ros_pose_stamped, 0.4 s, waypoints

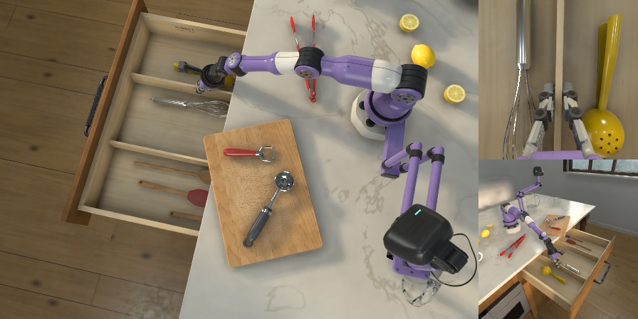R 544 -25 48, 45 -1 -89, 7 -100 5, 9. Camera 296 452 1161, 6 -24 -97, -98 -21 -1
pose: {position: {x: 0.5435, y: -0.0246, z: 0.0478}, orientation: {x: 0.972, y: 0.040, z: 0.231, w: 0.016}}
gripper: {position: 0.0093}

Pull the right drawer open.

pose: {position: {x: 0.5765, y: -0.0233, z: 0.0491}, orientation: {x: 0.943, y: 0.055, z: 0.328, w: 0.015}}
gripper: {position: 0.0002}
